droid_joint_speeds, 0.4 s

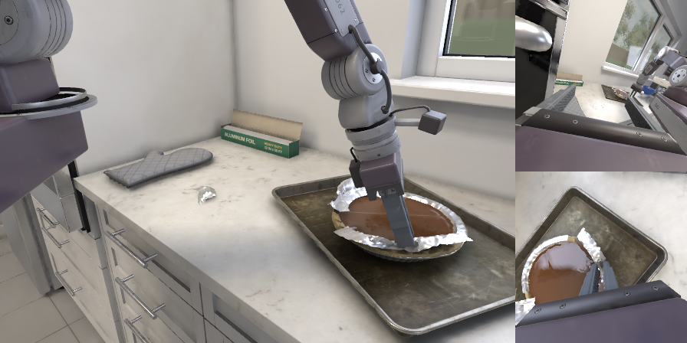R joints 84 59 92 -33 11 56, 83 -694 68, -7 -35 -93, -94 33 -5, 13. L joints 29 52 117 70 89 17, 386 88 284, 16 -98 -7, -98 -17 12, 110. Torso joints 838. Camera -392 -475 375, 93 1 -38, 0 -100 -3

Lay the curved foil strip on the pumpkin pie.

[0.04, -0.39, 0.31, 0.37, -0.04, -0.40, 0.52, 0.00, 0.00, 0.00, 0.00, 0.00, 0.00, 0.00, 0.000]
